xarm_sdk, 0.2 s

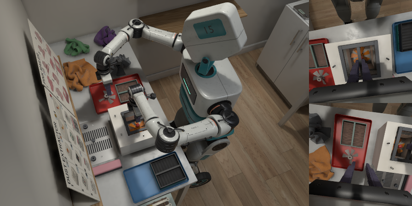R 526 -199 174, 0 0 -100, -9 100 0, 41. L 405 1 134, 0 0 -100, -9 100 0, 11. Base. Camera 541 709 1386, -17 -52 -84, -96 26 3
right.set_servo_cartesian([526.0, -199.0, 173.9, 179.9, -0.1, -174.8])
right.set_gripper_position(272)
left.set_servo_cartesian([405.4, 1.0, 134.0, -179.9, 0.0, -174.8])
left.set_gripper_position(72)
base.move(0.0, 0.0, 0.0)

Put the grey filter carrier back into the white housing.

right.set_servo_cartesian([525.9, -198.9, 173.9, 179.9, -0.1, -174.8])
left.set_servo_cartesian([405.4, 1.0, 129.0, -179.9, 0.0, -174.8])
left.set_gripper_position(0)
